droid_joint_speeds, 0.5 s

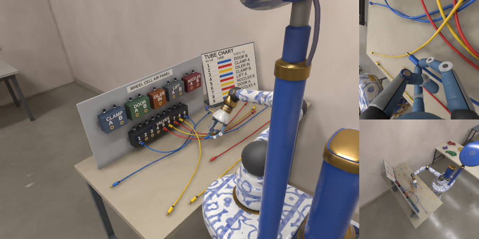R joints 88 86 80 85 137 -76 -89, 466 -235 68, 17 63 -75, -19 -73 -66, 15, tips 0 28 100, 10 2 143, -8 2 143. Torso joints 578. Base. Camera -231 572 814, 65 -57 -51, -70 -71 -9

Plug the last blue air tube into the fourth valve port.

[0.11, -0.29, -0.03, 0.52, 0.00, 0.71, 0.82, 1.00, 0.000, 0.000, 0.000, 0.000, 0.000, 0.000, 0.000, 0.000, 0.000, -0.006, 0.000, 0.000, 0.000]
